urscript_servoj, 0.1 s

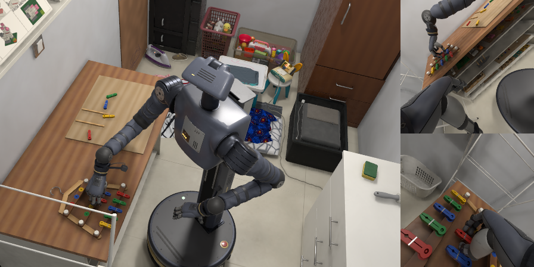R joints 5 27 -19 108 35 -66 -12, 472 -172 35, 1 0 -100, 81 59 1, 26, tips 15 25 125, 22 67 125, 4 66 123, -11 47 112, -21 39 60. L joints -45 10 -2 140 35 -71 -55, 199 137 35, 0 0 -100, -50 86 0, 96, tips 15 12 123, 21 -106 124, 4 -106 125, -13 -107 122, -28 -104 102. Torso joints 732. Base. Camera 870 747 1622, -49 -46 -74, -77 63 11
servoj([0.0868, 0.4684, -0.3274, 1.8905, 0.6112, -1.1504, -0.2052]) # right
rq_move(186) # right
set_thumb([0.015, 0.025, 0.125]) # right
set_index([0.022, 0.067, 0.125]) # right
set_middle([0.004, 0.066, 0.123]) # right
set_ring([-0.011, 0.047, 0.112]) # right
set_little([-0.021, 0.039, 0.060]) # right
servoj([-0.7921, 0.1764, -0.0360, 2.4383, 0.6153, -1.2382, -0.9581]) # left
rq_move(0) # left
set_thumb([0.015, 0.012, 0.123]) # left
set_index([0.021, -0.106, 0.124]) # left
set_middle([0.004, -0.106, 0.125]) # left
set_ring([-0.013, -0.107, 0.122]) # left
set_little([-0.028, -0.104, 0.102]) # left
set_torso([0.732])
set_base([0.000, 0.000, 0.0000])

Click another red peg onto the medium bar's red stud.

rq_move(184) # right
set_thumb([0.016, 0.025, 0.124]) # right
set_index([0.022, 0.066, 0.125]) # right
set_middle([0.004, 0.068, 0.124]) # right
set_ring([-0.011, 0.051, 0.118]) # right
servoj([-0.7898, 0.1759, -0.0368, 2.4381, 0.6140, -1.2405, -0.9565]) # left
